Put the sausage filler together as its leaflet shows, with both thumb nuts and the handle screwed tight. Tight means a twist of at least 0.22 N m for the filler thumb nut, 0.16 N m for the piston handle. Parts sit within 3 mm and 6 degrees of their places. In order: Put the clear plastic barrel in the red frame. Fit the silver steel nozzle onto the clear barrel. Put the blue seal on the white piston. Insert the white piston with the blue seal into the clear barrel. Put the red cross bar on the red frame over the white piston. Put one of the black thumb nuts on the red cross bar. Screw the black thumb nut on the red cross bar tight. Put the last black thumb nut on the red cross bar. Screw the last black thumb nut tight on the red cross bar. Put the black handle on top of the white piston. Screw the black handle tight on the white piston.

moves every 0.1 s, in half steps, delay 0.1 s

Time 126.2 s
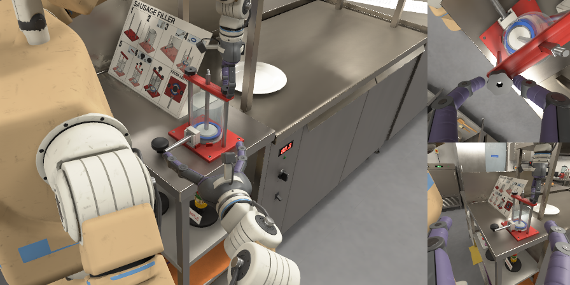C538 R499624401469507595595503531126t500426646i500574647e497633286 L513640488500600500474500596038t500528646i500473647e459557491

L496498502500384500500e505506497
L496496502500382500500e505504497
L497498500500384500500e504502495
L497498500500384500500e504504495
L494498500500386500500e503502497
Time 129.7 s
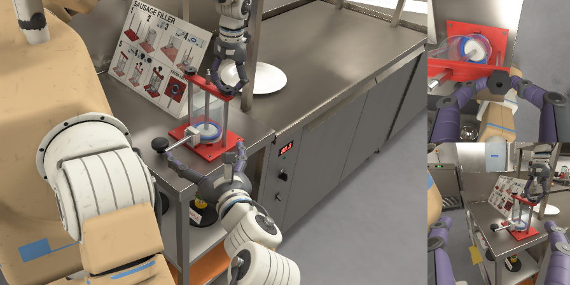C538 R499625401469507595595503531126t500426646i500574647e497633286 L513640489499600500567501426026t500522645i500480646e459554489

L497496500500620500500
L497498500499620502500
L496496499500612500500
L496496499498570499500
hold
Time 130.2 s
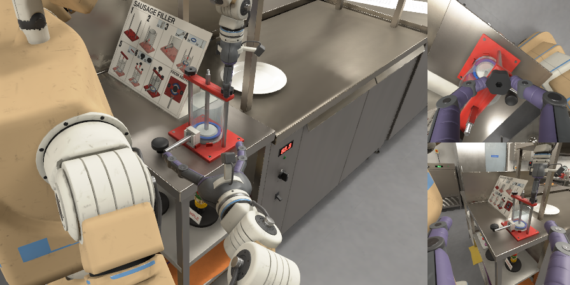C538 R499625401469507595595503531126t500426646i500574647e497633286 L513640489499600500480500402026t500522645i500479646e459551487

hold
hold
Lt500491497i500514495
L496496499500494500500t500497499i500505499
L496496499500480500500t500501500i500499500
L496498502500460500500t500503500i500497500
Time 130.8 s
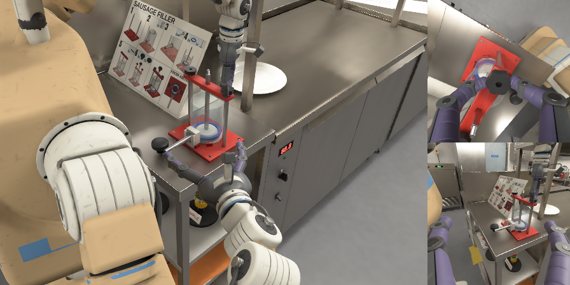C538 R499624401469507595595503531126t500426646i500574647e497633286 L513640488499600500477500403027t500522645i500479646e458551487

L496498502500428500500t500504500i500497500
L496498502500400500500
L494498500500388500500
L494498500500384500500i500498500
L496498499502384501500t500501500
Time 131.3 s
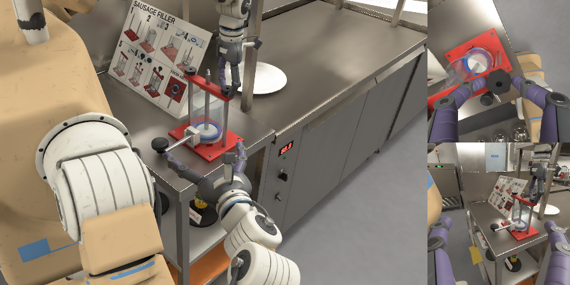C538 R499625401469507595595503531126t500426646i500574647e497633286 L513640489500600500547500411035t500526646i500475647e459554490

L497498500502382501500e507516498
L496498499500382500500i500499500e504508498
L494498500500382500500e503502497
L494498500500384500500t500501500e504500495
L496498499500382500500
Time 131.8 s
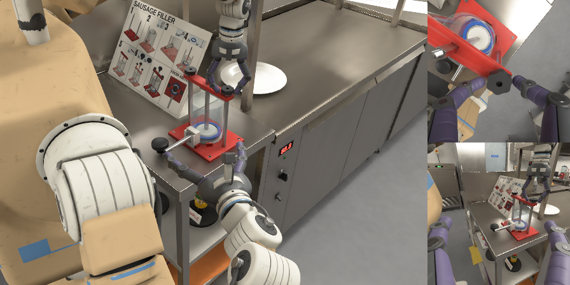C538 R499625401469507595595503531126t500426646i500574647e497633286 L513640488499600500600501499037t500527646i500473647e459557491

L497498500500384500500e505506497
L497498500500384500500e505502494
L497498500502384501500e503496490
L496498499500382500500
L496496499500384500500e503502497
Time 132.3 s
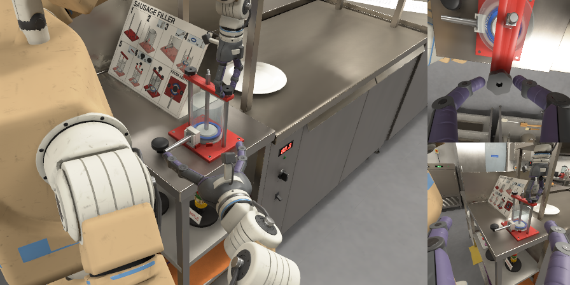C538 R499625401469507595595503531126t500426646i500574647e497633286 L513640488499600500547500589038t500528646i500473647e460557491

L496498502500382500500e504502495
L496498502500382500500e505500494
L497498500500384500500e500500497
L497498500500384500500
L494498500500382500500e504506498
